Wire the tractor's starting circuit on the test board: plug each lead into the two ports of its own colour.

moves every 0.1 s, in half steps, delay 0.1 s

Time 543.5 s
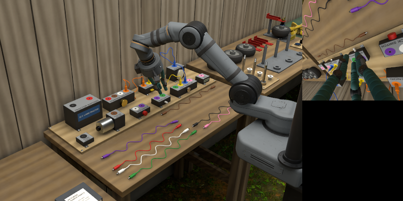C530 R514704625535587535457548423021e538619575

R504526433494462455500
R505526435494464455500
R506530436495464456500
R508534438495464456500
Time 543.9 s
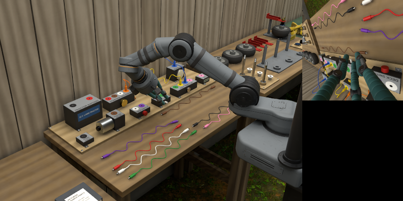C530 R514710610551574544498552414021e527628563

R511536452495466459500
R512538476497472466500
R514536497497482475500
R513528507497492489500
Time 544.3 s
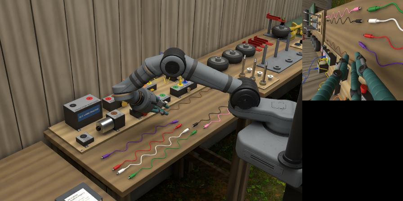C530 R516717600559559556535544417021e520638552

R510518507
R504506504500498500500
hold
hold
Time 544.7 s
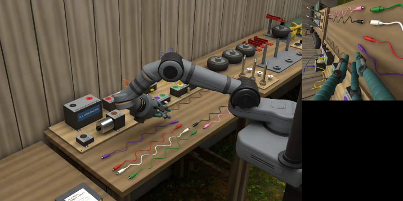C530 R519721602560556558541541419021e518641553

R500500500
R504504499500508500500
R513508496500518500500
R518514493500528500500
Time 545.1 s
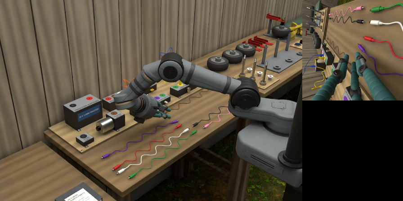C530 R519722601561556557539541418021e518642553

R523518491500534500500
R521520493500532500500
R514520497499524501500
R508520500499514501500
